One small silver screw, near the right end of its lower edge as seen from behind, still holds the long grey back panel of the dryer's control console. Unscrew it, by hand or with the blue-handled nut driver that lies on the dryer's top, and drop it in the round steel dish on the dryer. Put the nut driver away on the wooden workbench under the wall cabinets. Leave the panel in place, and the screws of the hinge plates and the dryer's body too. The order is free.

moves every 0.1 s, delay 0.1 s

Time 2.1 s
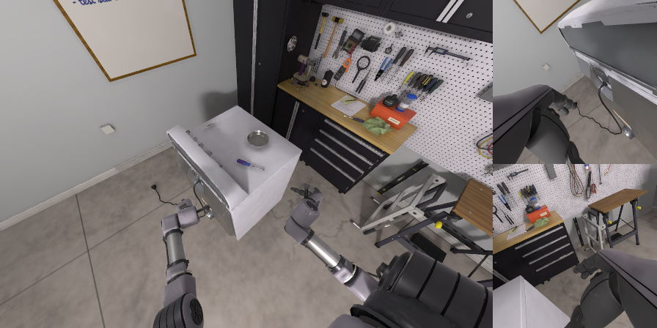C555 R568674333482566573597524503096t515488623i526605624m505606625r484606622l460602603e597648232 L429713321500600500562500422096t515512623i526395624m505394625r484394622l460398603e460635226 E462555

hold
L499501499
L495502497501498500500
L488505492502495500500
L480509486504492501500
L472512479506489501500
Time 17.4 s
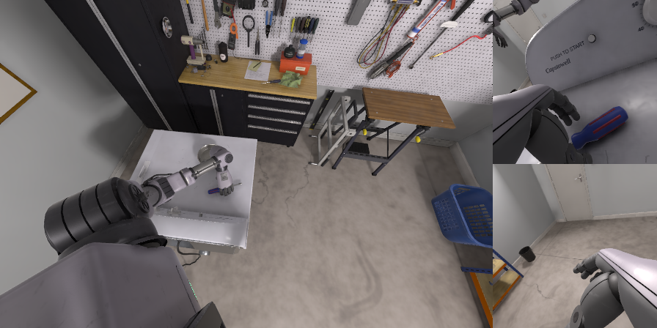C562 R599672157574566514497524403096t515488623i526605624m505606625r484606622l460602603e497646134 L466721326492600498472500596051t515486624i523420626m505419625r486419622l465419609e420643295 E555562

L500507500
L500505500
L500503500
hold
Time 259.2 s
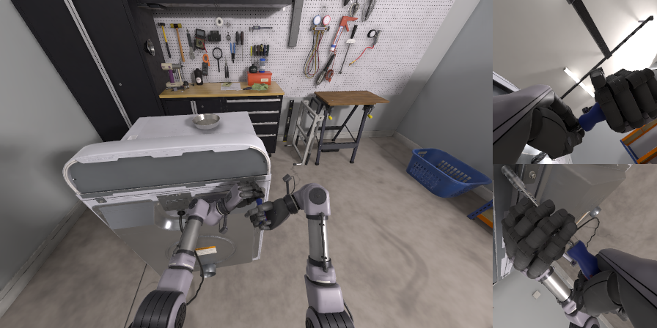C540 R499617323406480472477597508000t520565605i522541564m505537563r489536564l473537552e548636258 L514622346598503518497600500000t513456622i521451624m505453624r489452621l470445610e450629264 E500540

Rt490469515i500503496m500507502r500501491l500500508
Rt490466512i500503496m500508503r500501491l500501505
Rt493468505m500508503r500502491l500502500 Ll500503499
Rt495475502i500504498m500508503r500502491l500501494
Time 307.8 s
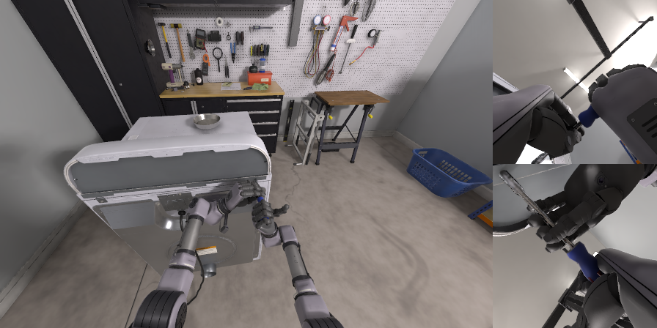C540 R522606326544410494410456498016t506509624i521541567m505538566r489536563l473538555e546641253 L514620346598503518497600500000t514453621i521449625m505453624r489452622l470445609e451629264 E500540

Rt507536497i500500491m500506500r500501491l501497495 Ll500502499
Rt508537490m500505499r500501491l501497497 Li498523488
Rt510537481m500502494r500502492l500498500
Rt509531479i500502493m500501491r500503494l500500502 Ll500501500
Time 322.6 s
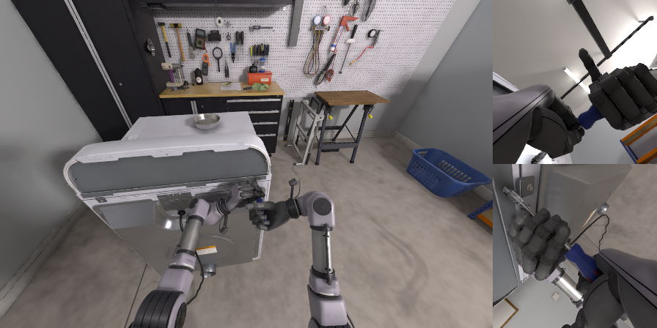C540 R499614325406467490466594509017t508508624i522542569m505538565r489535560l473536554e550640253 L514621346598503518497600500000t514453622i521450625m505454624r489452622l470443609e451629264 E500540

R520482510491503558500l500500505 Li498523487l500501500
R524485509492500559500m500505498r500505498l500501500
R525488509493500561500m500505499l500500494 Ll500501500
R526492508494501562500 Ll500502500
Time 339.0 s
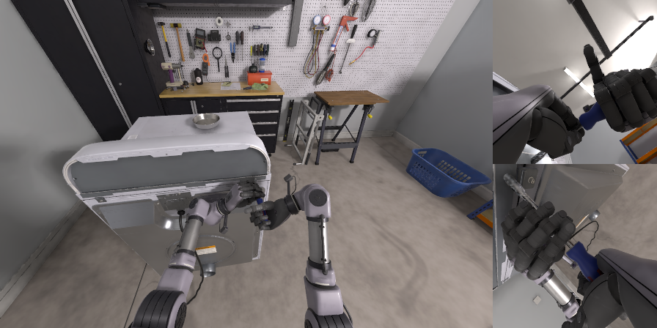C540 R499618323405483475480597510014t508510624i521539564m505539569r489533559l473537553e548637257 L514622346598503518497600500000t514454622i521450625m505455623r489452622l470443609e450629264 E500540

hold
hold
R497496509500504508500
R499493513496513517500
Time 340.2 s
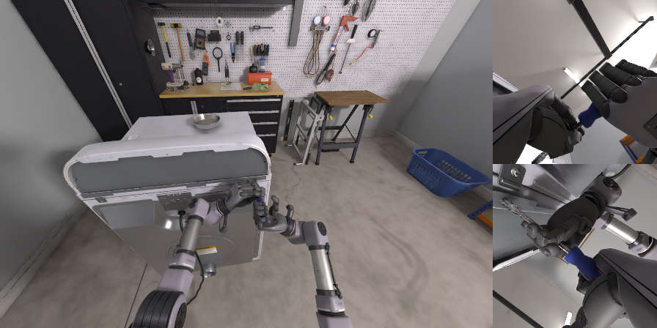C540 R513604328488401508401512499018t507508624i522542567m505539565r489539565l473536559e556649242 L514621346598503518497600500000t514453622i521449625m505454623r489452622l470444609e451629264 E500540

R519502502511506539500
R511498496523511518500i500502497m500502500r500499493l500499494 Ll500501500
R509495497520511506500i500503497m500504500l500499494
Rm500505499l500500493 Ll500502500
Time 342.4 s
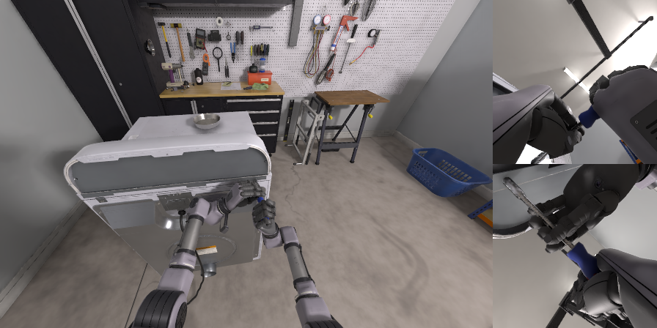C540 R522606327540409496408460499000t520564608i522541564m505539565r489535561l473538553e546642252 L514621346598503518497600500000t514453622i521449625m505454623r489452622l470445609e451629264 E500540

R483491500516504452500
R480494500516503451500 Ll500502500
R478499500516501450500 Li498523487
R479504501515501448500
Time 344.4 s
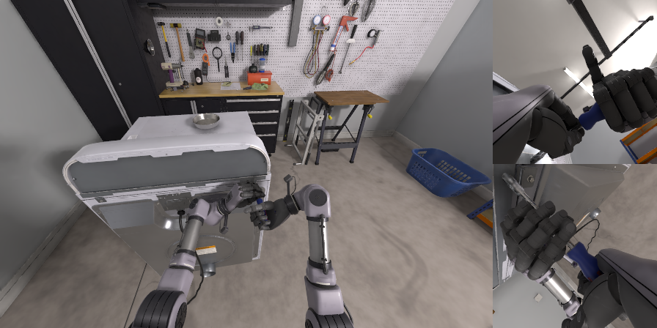C540 R499618323405481475478597509011t509512624i521539564m505537564r489535560l473537554e548636257 L514622346598503518497600500000t514454622i521450625m505455623r489453621l470443609e450629264 E500540

Rl500501501
hold
Rt500499500i500500493m500504497r500504497l500499500
Ri500500492l500499499
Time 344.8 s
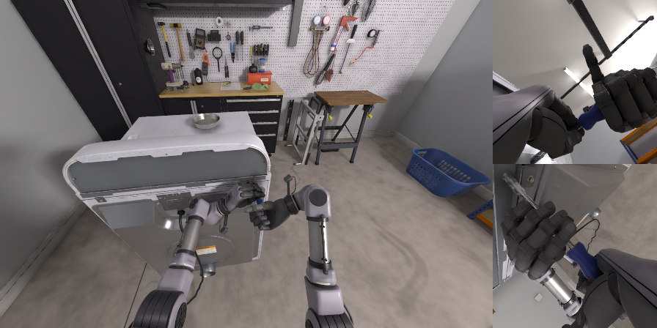C540 R499618323405481475478597509017t508509624i522543569m505538566r489535561l473537555e548637257 L514622346598503518497600500000t514454622i521450625m505455623r489453622l470442609e450629264 E500540

Ri500500491r500504496l500499498
R497498505504497500500i500500491m500505499
R498496509501505506500m500506501l500501498
R500493513498514515500i500500491m500508503r500504498l500502499
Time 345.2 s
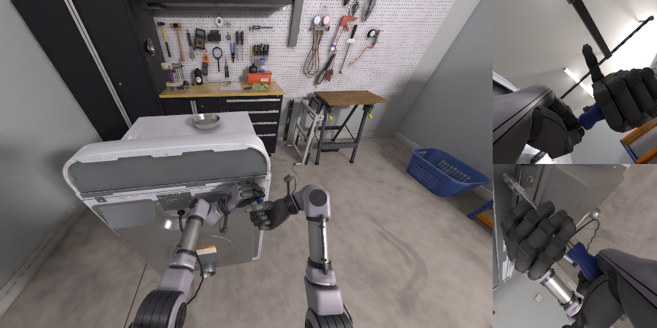C540 R499617323405480477478597508015t508508624i521540566m505536564r489534559l473535554e548637257 L514622346598503518497600500000t514454622i521450625m505455623r489453622l470443609e450629264 E500540

R505487513494513532500 Ll500502500
R512482512492508548500
R520481511492504557500i500504499m500504497r500505499l500500503
R524483510493501559500i500505499m500503495l500500504 Ll500502499
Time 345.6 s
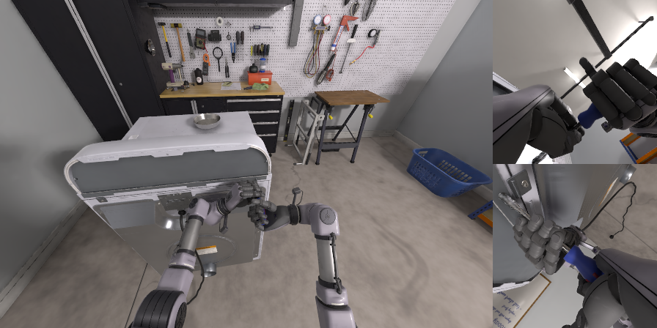C540 R502609327425434498434575503016t508508624i521539565m505539568r489535560l473536553e555645248 L514621346598503518497600500000t514453622i521450625m505454623r489453622l470443609e451629264 E500540

R526488510494500560500i500505499m500502492l500500504 Ll500503499
R526493510495501560500i500503495m500501491 Ll500502500
R526499509494502561500i500500492m500501490r500503495l500500498 Li498524487l499500500
R525503508497502556500r500502494l500500495 Ll500501500
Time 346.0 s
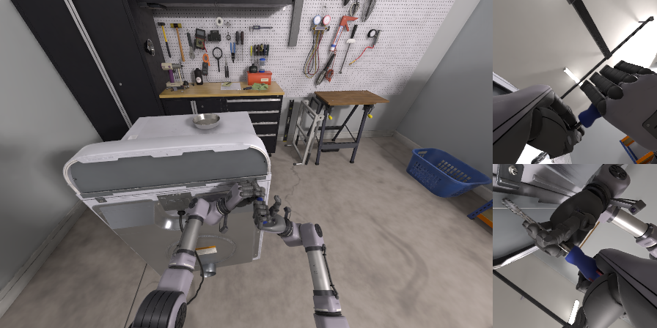C540 R515604329498400509400501499018t508508624i522543569m505538562r489537561l473536558e555649242 L514621346598503518497600500000t514453621i521449625m505454623r489453622l470444609e451629264 E500540

R520502502511505539500
R512497497523510517500i500500493m500505503r500502494l500500496 Li498524487
R508494498520510506500i500500491m500507504r500503495l500501497 Ll500502499
R507494501511508503500m500508503r500503495l500501496 Ll500502499
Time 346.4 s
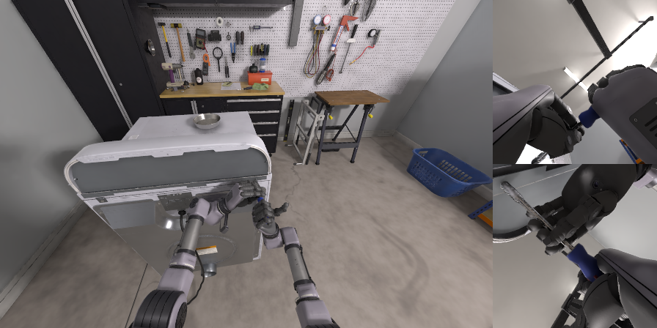C540 R522606327542409497409458499016t508508624i522541566m505537563r489535561l473536555e547643250 L514621346598503518497600500000t514453621i521449625m505454623r489452622l470444609e451629264 E500540

Ri500500491m500508503l500502496
Ll500501500
Rt500499500m500508504
Rt503514500i500501492 Ll500501500
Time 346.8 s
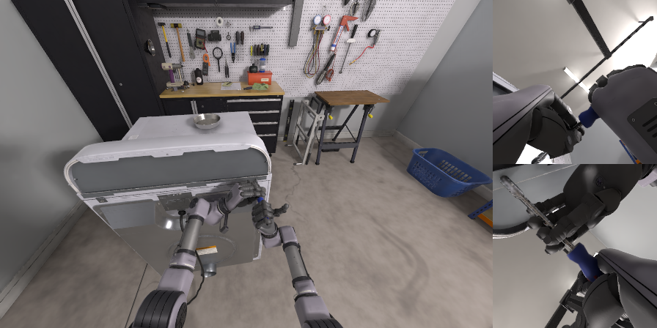C540 R522606327544410496410456498016t508508624i521540565m505537565r489535561l473536554e546641252 L514621346598503518497600500000t514453621i521449625m505454623r489452622l470444609e451629264 E500540

Rt505530500i500502494
Rt507537497m500502495
Rt508538490i500503496m500501492l499502498
Rt509538482i500503497r500504496
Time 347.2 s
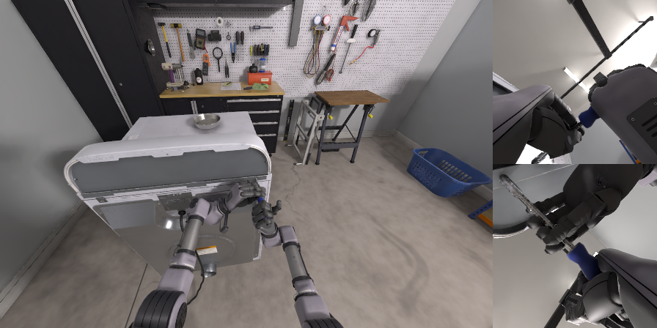C540 R522606327544410496410456498000t514540623i521539565m505541570r489535560l473536554e546641252 L514621346598503518497600500000t514453621i521449625m505454623r489452622l470444609e451629264 E500540

Rt508531480i500504497l499503499
Rt507524480
Rt506522481i500503496r500504496l500502499
Rt506520481i500502494
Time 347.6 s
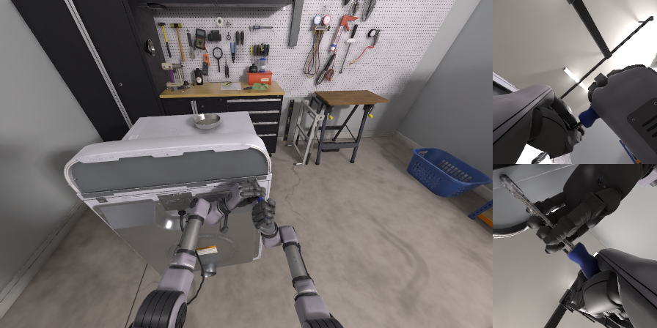C540 R522606327544410496410456498000t519562611i522541566m505541569r489535561l473537555e546641252 L514621346598503518497600500000t514453621i521449625m505454623r489452622l470444609e451629264 E500540

Rt506520482i500501493l500501498
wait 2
R497492503509507479500
R487490501513506459500
R484492501515505450500 Ll500502500
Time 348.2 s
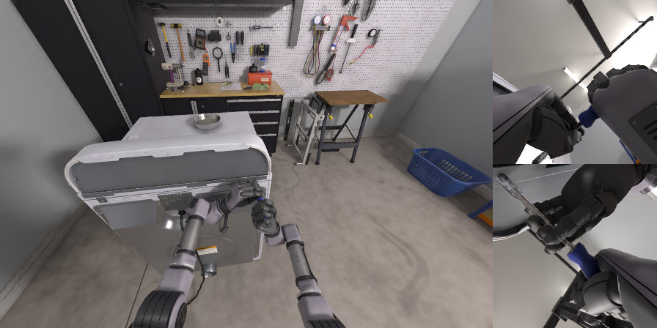C540 R519605326527404493404473497000t519563609i522541565m505541569r489535561l473537554e548641252 L514621346598503518497600499000t514453621i521449625m505454623r489452622l470444609e451629264 E500540

R482496501515505450500
R481501501515505448500
R482505502515505447500 Ll500503499
R484509503515504445500
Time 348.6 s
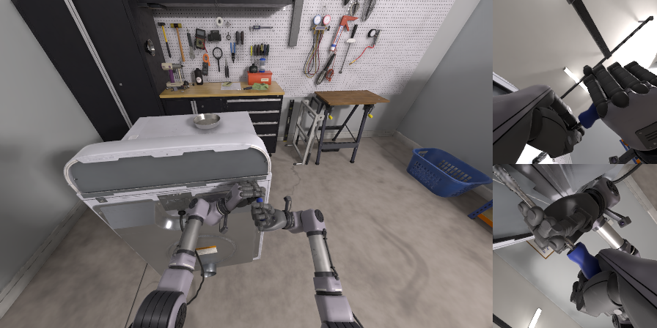C540 R508606324462410480408540495000t519562609i521540565m505538567r489534559l473537553e557642252 L514621346598503518497600500000t514453622i521449625m505454623r489452622l470444609e451629264 E500540

R485513503516504445500 Ll500503499
R487516504517503445500 Ll500502499
R490516505516502449500 Lr500506497
R495509506513501466500 Lt507464477l500502500
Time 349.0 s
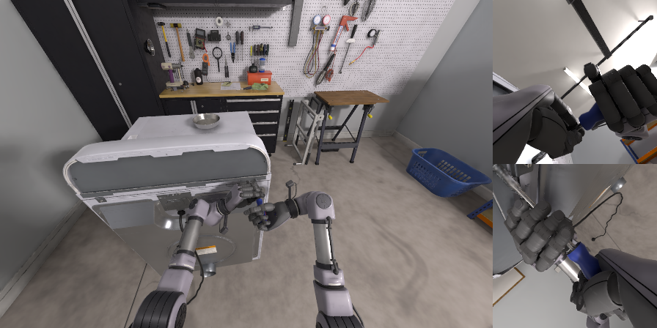C540 R500615323413459473457590502000t519562609i521539565m505538567r489534559l473537553e554638256 L514622346598503519497600500000t514454622i521450625m505455623r489452622l470444609e450630264 E500540

Ll500501500
R498499505510498494500 Ll500502500
Ll500503499
Rt500502501i500503498m500503496r500505500l500499502 Ll500503499
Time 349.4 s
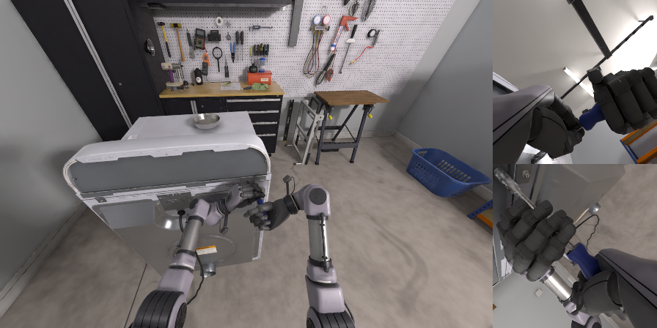C540 R499618323406478474476597505000t519562609i521540565m505538567r489533559l473537553e549636258 L514622346598503518497600500000t514454622i521450625m505455623r489452622l470443609e450629264 E500540

R498497505t494473512i500504497m500503495r499506501l500499503
Rt494470512m500503494r499507502l500500504
Rt493467510i500503496m500502493 Ll500502500
Rt494469504l500502500
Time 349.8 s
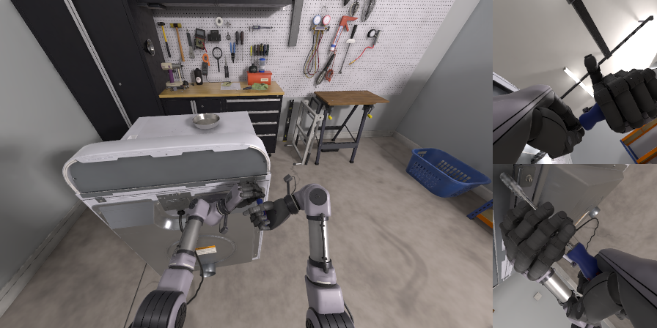C540 R499618323405480474478597507000t514537621i521540566m505538566r489535562l473535557e548636258 L514622346598503518497600500000t514454622i521450625m505455623r489452622l470443609e450629264 E500540

Rt496476501i500502495r500504497l499502497
Rm500503496r500503496l499502495 Ll500503499
Ri500502495m500504497r500503494l499502494
Rm500505498r500503494l500501494 Ll500503499
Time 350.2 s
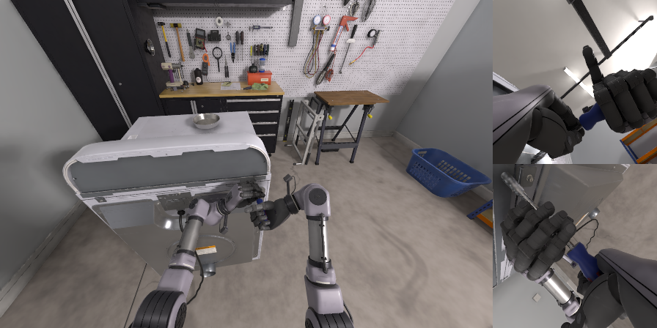C540 R499618323405481474479597508014t509509623i521540565m505537565r489534561l473537554e548636258 L514622346598503518497600500000t514454622i521450625m505455623r489452622l470443609e450629264 E500540

hold
hold
Ll500502500
hold
R496498505504496502500
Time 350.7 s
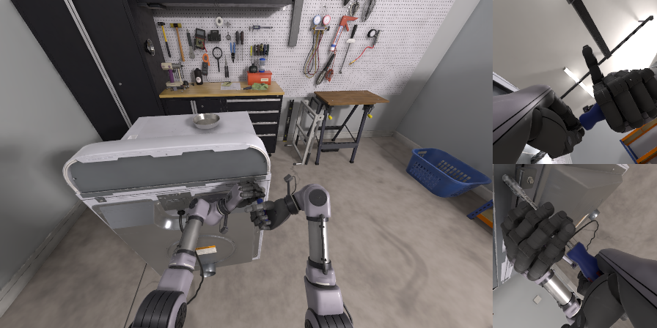C540 R499618323405482475479597509015t509508623i521539565m505537565r489533560l473537552e548636257 L514622346598503518497600500000t514454622i521450625m505455623r489452622l470443609e450629264 E500540

R497496509501504507500 Ll500503499
R499492512498512516500
R505486513494512533500
R512482512492507549500
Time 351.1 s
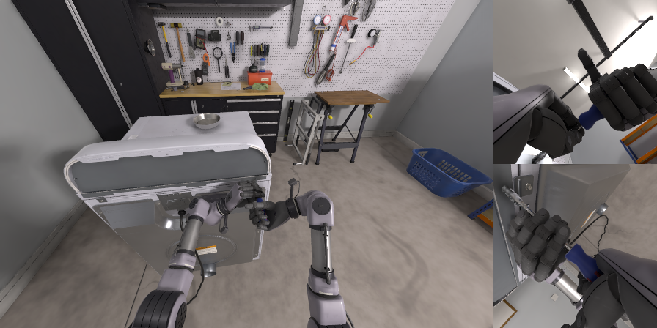C540 R499615325406467490466594509015t509508623i521540566m505537565r489533558l473538550e549640254 L514621346598503518497600500000t514454622i521450625m505455623r489452622l470444609e451629264 E500540

R520482511491502558500 Lr501507496
R523484510492500560500 Ll500501500
R524489510494500560500
R525493510494500561500i500502494m500502494r499506501l500499507
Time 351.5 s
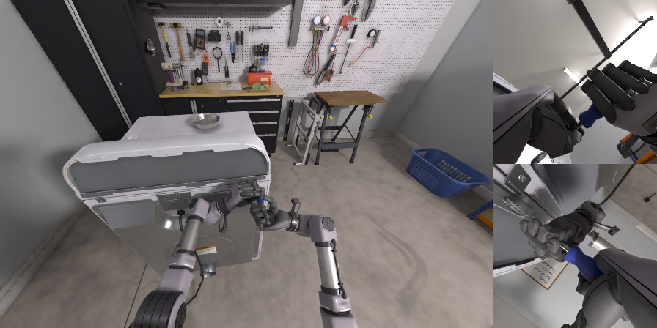C540 R508605327457410504410543501017t509508623i521540567m505540568r489535558l473537550e558648244 L514621346598503518497600500000t514453622i521449625m505454623r489452622l470444609e450629264 E500540

R528498510494500563500i500502494m500502493r499506502 Ll500502499
R526501509497501558500i500501493m500502493l500499508
R519501503511506539500i500500491m500502492r500503496l500500507
R511498497523511518500r500501492l500500503 Ll500501500
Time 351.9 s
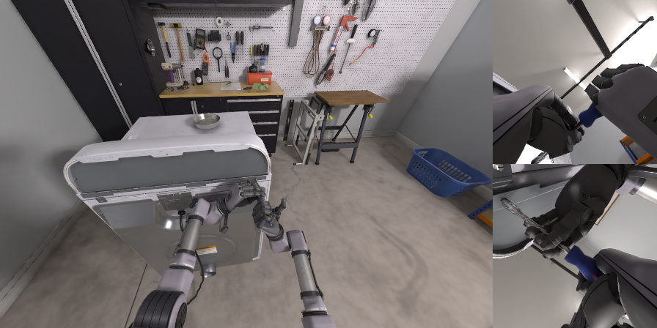C540 R521605329535407512406465499016t509508623i521541566m505538564r489538564l473536558e549648243 L514621346598503518497600500000t514453622i521449625m505454623r489452622l470444609e451629264 E500540

R508495498520511506500i500501492m500504496r500501491l500500497
hold
Ri500504499m500505501r500502493 Lr500506497
Ri501506500m500507502r500502492
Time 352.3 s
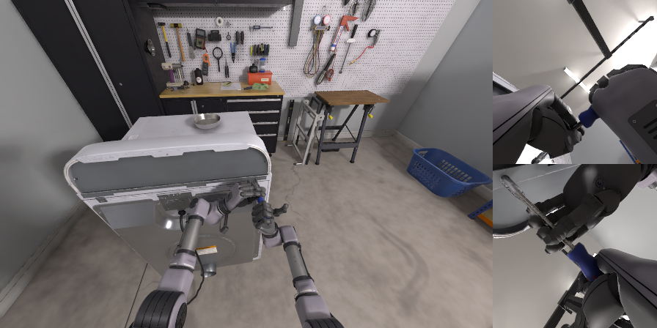C540 R522606326542410495409458498015t509508623i521539564m505537564r489535563l473536559e546641252 L514621346598503518497600499000t514453622i521449625m505454623r489452622l470444609e451629264 E500540

Rt499497501i501506501m500508503r500501491l500501494
Rt502512501l500501492
Rt505530500i500503497m500506500r500501491l500501492
R505493504t507537497i500502495m500504497r500501491l500502493
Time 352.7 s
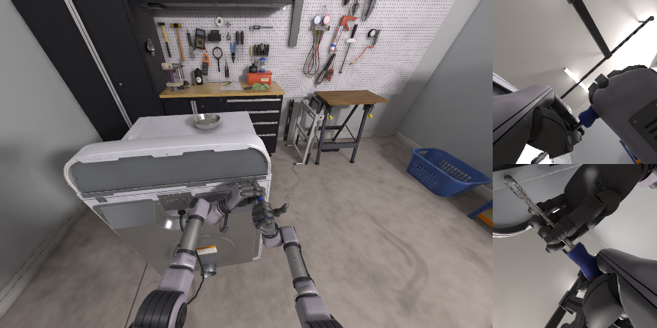C540 R522606327543410496410457500012t510514625i522542567m505540568r489535562l473537554e546641252 L514621346598503518497600499000t514453622i521449625m505454623r489452622l470444609e451629264 E500540

Rt508539489i500501492m500502494r500502491l500501494
Rt509538481i500501492m500501492l500500496
Rt508531481i500501492m500502492r500503493l500499498
Rt506523483m500502493r500503495l500498501
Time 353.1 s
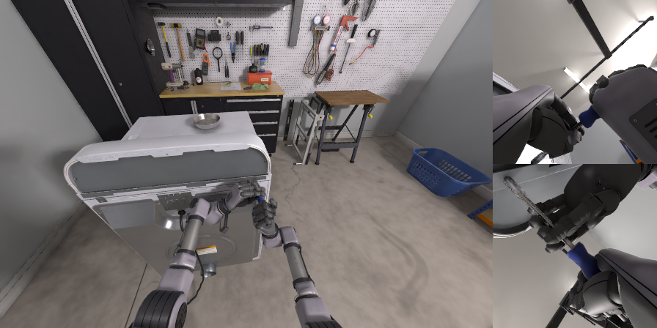C540 R522606327543410496410457500000t519558614i521540564m505538565r489534559l473537552e546642251 L514621346598503518497600499000t514453622i521449625m505454623r489452622l470444609e451629264 E500540

Rt506522482m500503494r500504497l501498504
Rt506522481m500503495r500504498l500499505
Rt506521481i500502493m500504497r500504498l500500505
hold
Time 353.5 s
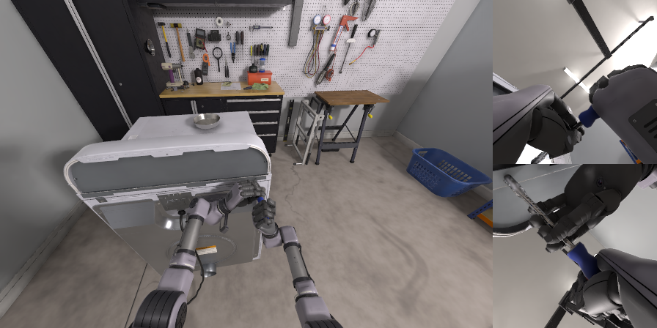C540 R522606326543410495410457499000t520562610i522541564m505537564r489535561l473535557e546641252 L514621346598503518497600500000t514453622i521449625m505454623r489452622l470444609e451629264 E500540

hold
R495492503509505480500 Ll500502500
R486490502512504460500
R483493501514504451500
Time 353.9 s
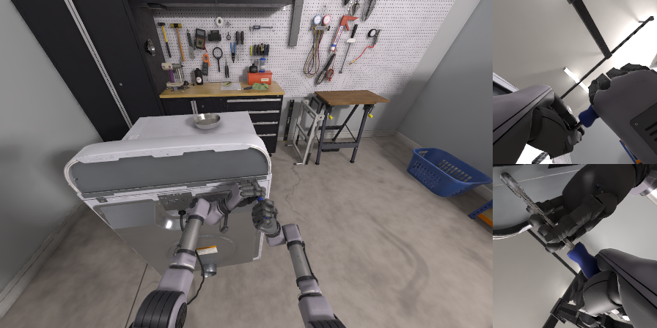C540 R519605326526404492403474498000t520563609i522541564m505538565r489535563l473535559e548641252 L514621346598503518497600499000t514453622i521449625m505454623r489452622l470444609e451629264 E500540

R480496501514503450500 Ll500503499
R479501502514503450500 Ll500503499
R479505502513503448500t506520481i500503500m500504501r500503495l500501494
R480509503513502447500i500505500m500507502r500503494l500501492 Ll500502500
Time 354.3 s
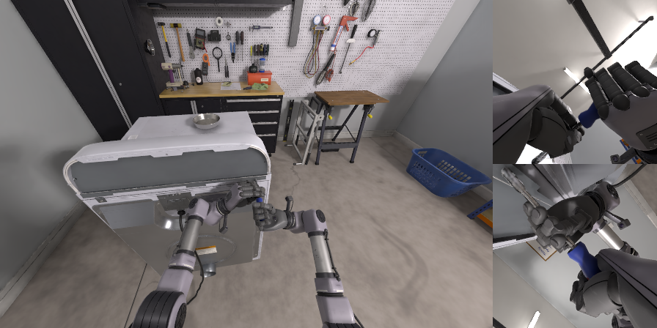C540 R508606324460411480409541498000t520563608i521539563m505537563r489535562l473535559e557642251 L514621346598503518497600500000t514453622i521449625m505454623r489452622l470445609e450630264 E500540

R481513503514501447500t506520481m500508504r500502493l500501492
R485516504514500447500l500501493 Ll500503499
R488517505513498450500t505519482i500504498m500507502r500502493l499502494 Ll500504499
R491512505510497467500t505519482m500506501l500502497 Li498523488
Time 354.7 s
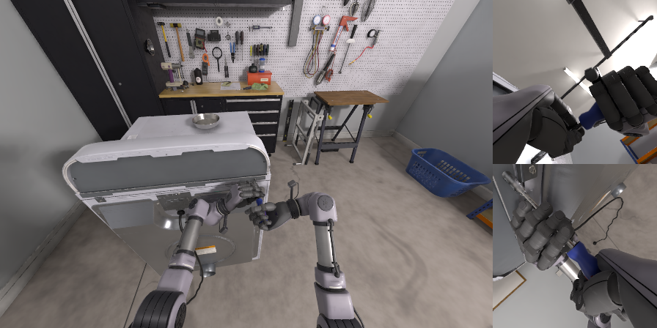C540 R501614323411462474460591506000t521565606i521540564m505538567r489534561l473536551e555639255 L514622346598503518497600500000t514454622i521450625m505455623r489452622l470443610e450629264 E500540

Li498523487
R495501505505495496500 Ll500504499
hold
hold
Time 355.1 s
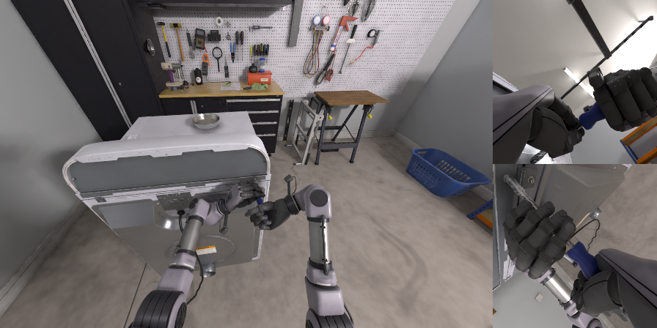C540 R499617323405481475478597509000t521565605i521540563m505538567r489534560l473537550e548637257 L514622346598503518497600500000t514454622i521450625m505455623r489453621l470443610e450629264 E500540

Rt500503501i500503499m500503496r500505498l500499506
Rt493471515i500504498m500503495r500505499l500499507
Rt493468515m500503495l500499508
Rt493466512l500501507
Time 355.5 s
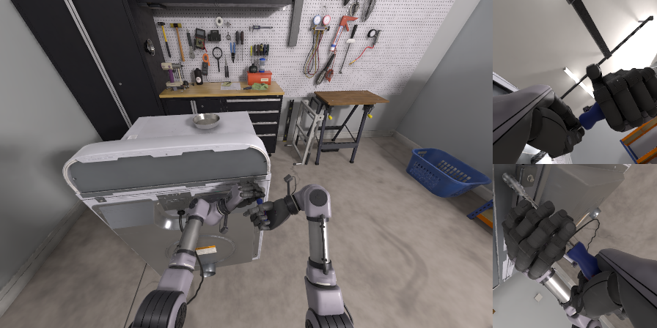C540 R499617323405481475478597508000t517550616i521539564m505537565r489534561l473536556e548637257 L514622346598503518497600500000t514454622i521450625m505455623r489452622l470443610e450629264 E500540

Rt494468505i500505499m500505498l500501503
Rt496475502i501506500m500506500l500502497
Rt497484500i501506501m500507502l500500492
Ri501507502l500500493
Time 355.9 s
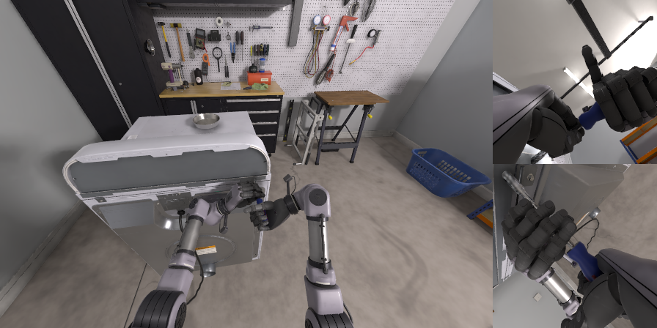C540 R499617323405481474478597508011t510512624i521539564m505537565r489535561l473536559e548636258 L514622346598503518497600500000t514454622i521450625m505455623r489452622l470443610e450629264 E500540

Rm500507502
hold
Ri500500492m500504497r500504497
Rm500504496r500504496
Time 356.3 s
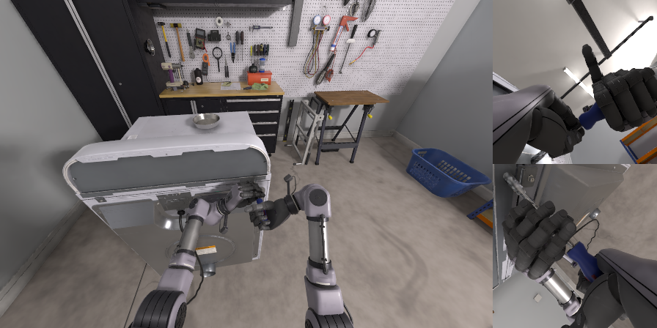C540 R499617323405481475478597509018t509508624i522543569m505537567r489535561l473536555e548636258 L514622346598503518497600500000t514454622i521450625m505455623r489452622l470443610e450629264 E500540

R497499506504496501500i500500491m500504496
R498497510501505506500i500500491m500505498
R500493513498514515500m500506500
R505487514494513532500i500500491m500507501r500505499
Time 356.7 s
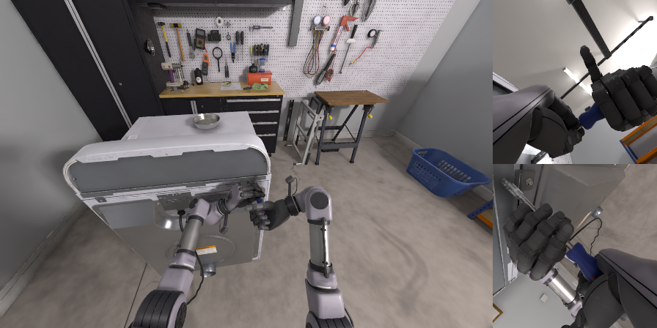C540 R499616324405475483474596508016t509508624i521540567m505536564r489534559l473536553e548638256 L514622346598503518497600500000t514454622i521450625m505455623r489452622l470443610e451629264 E500540

R512482512492507548500
R520482511492503557500 Ll500503499
R524484511493501560500i500504498m500504497 Lr501507497
R526489510494501560500i500505499m500503494
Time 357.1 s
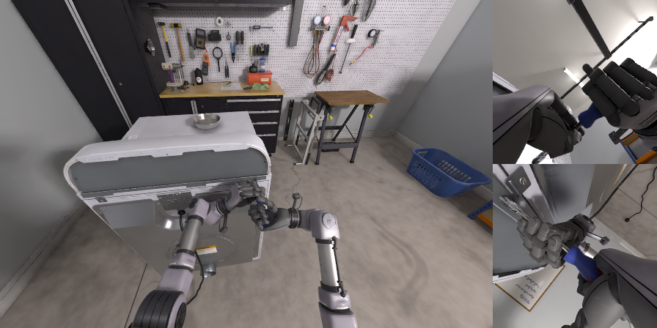C540 R505607327440420501420560501017t509507624i521539565m505540568r489535561l473536553e557647246 L514621346598503518497600500000t514453622i521449625m505454623r489452622l470444609e450629264 E500540

R527492510495501561500m500501492 Ll500502500
R526498510495501561500i500502494m500501490r500503495 Ll500502500
R526502508497502558500i500500491r500503494 Li498524487
R518501502511506539500m500502493 Ll500503499
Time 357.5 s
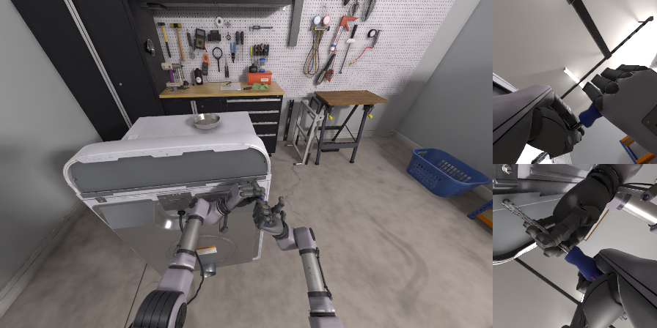C540 R519604329518403513402481499018t509507624i522542568m505538563r489537561l473536554e553649242 L514621346598503518497600500000t514453622i521449625m505454623r489452622l470445609e451629264 E500540

R510498497524511519500 Ll500503499
R507494498521510507500i500500493m500506504r500503497 Li498524487
Ri500501492m500507504
Ri500501491m500508503
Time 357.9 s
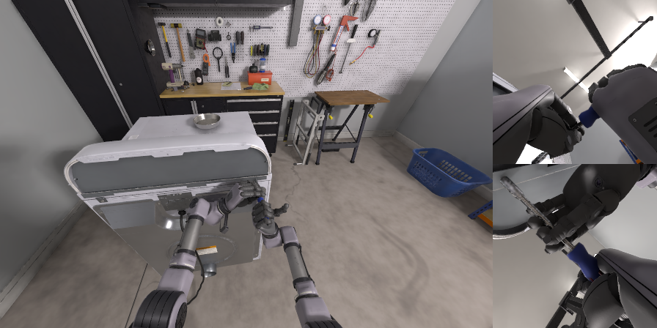C540 R522606327543410496410457499016t509508624i522541566m505537563r489535561l473536555e546642252 L514621346598503518497600500000t514453622i521449625m505454623r489452623l470445609e451629264 E500540

Ri500500491m500508503
Rt500499500r500503495l500501499
Rt502514500m500508503r500502494l500501498
Rt505530500m500508504r500502492l500501497
Rt507536497r500502491l500501496
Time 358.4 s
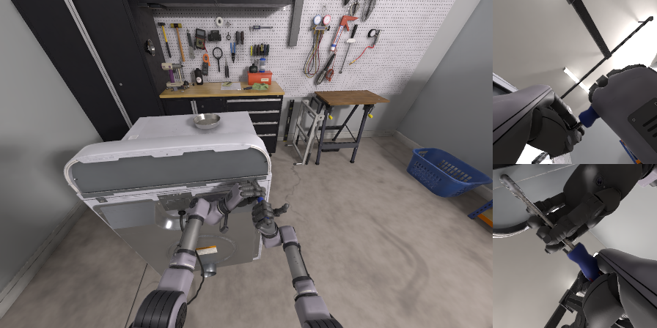C540 R522606327544410496410456498014t509510624i521540566m505537564r489536562l473536556e546641252 L514621346598503518497600500000t514453622i521449625m505454623r489452623l470445609e451629264 E500540

Rt508538491l500501495
Rt509538482i500502493m500503496l499502496
Rt508532480i500502495m500501493
Rt507526480i500503496m500501493r500503495l499503498
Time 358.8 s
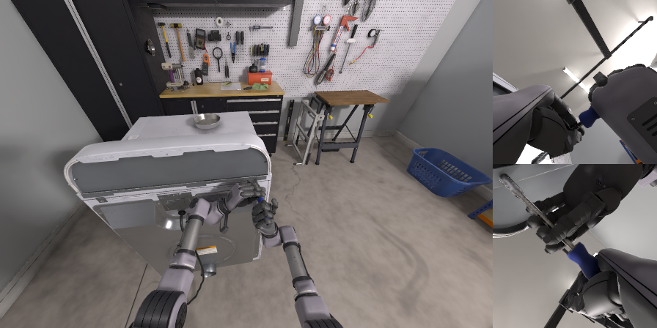C540 R522606326543410496410457498000t518554617i521539565m505542570r489534559l473536553e546641252 L514621346598503518497600500000t514453622i521449625m505454623r489452623l470445609e451629264 E500540

Rt506523480r500504497l499503500
Rt506522481i500503496r500504498l499503501
Rt506521481i500503495r500505498l499503501
hold
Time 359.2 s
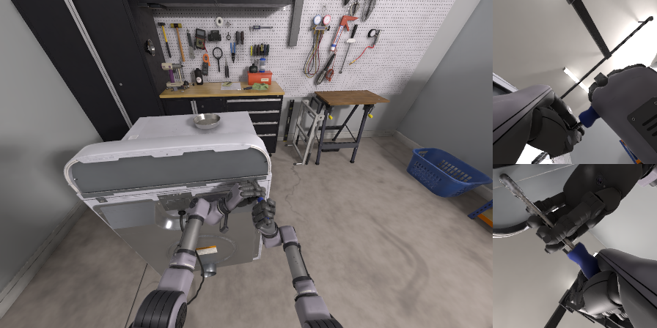C540 R522606326543410496410457498000t520562610i522541565m505541569r489535561l473537554e546641252 L514621346598503518497600500000t514453622i521449625m505454623r489452623l470445609e451629264 E500540

hold
R496493503509507480500
R487491502512507460500
R484493502513506450500
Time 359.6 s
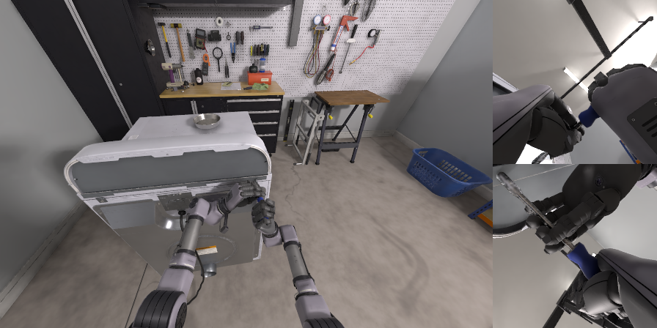C540 R520605326535407493406465497000t520563609i522541565m505541569r489536562l473538555e548641253 L514621346598503518497600500000t514453622i521449625m505454623r489452623l470445609e451629264 E500540

R483497502514505449500
R481501502515505447500
R482506503515505446500
R484510503515505446500
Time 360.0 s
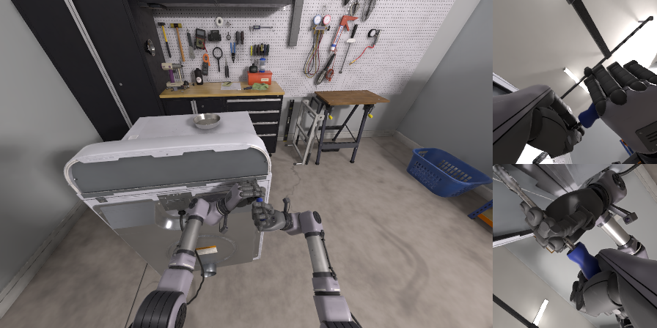C540 R509605324470407481405532494000t520563609i521540564m505539568r489534561l473538555e557642252 L514621346598503518497600500000t514453622i521449625m505454623r489452622l470445609e451629264 E500540

R486512504515504446500
R488515505516503445500
R491517505516502448500
R495510506514501466500 Ll500502499
